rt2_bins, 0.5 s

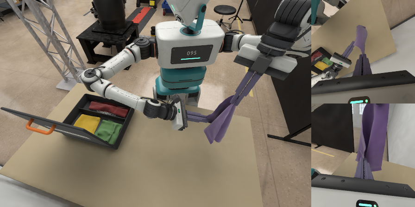R 442 16 233, 5 92 -38, 99 -9 -8, 2. L 480 61 409, 20 -20 -96, 71 71 0, 2. Base. Camera 746 -230 780, -61 4 -79, 10 99 -2

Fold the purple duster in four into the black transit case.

0 142 117 137 108 135 137 255 136 139 125 132 134 187 254 128 128 128
